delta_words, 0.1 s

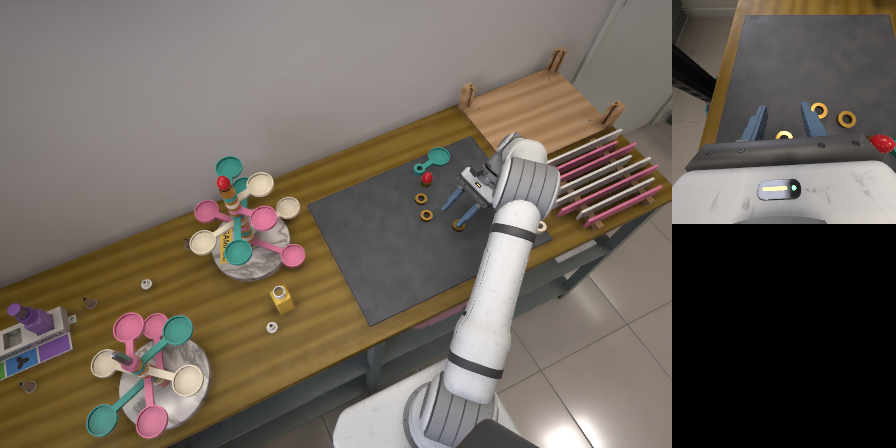R 262 1091 627, -59 71 -39, -55 0 84, 48. Base. Camera 1193, -4 87 48, 100 5 0

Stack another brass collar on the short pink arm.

R right 29 down 24 away 13 cw 1
